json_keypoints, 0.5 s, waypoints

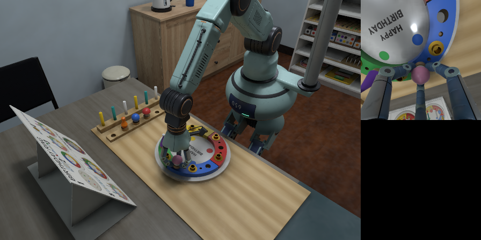R 520 69 62, 0 0 -100, 82 57 0, 24, tips 0 -21 146, 17 9 146, -18 9 146. Base. Camera 934 518 744, -54 -56 -63, -72 69 0
{"arm": {"points": [519.8, 68.3, 182.4, 501.7, 56.1, 62.3, 537.8, 81.5, 62.4], "thumb": [0.0, -20.9, 146.1], "index": [16.9, 9.1, 146.1], "middle": [-17.8, 9.4, 145.9]}, "base": [0.0, 0.0, 0.000]}

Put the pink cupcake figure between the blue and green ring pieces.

{"arm": {"points": [519.8, 68.3, 182.4, 491.9, 49.2, 62.3, 547.5, 88.3, 62.5], "thumb": [0.0, -31.7, 146.1], "index": [28.1, 16.0, 146.2], "middle": [-28.0, 15.2, 146.0]}}
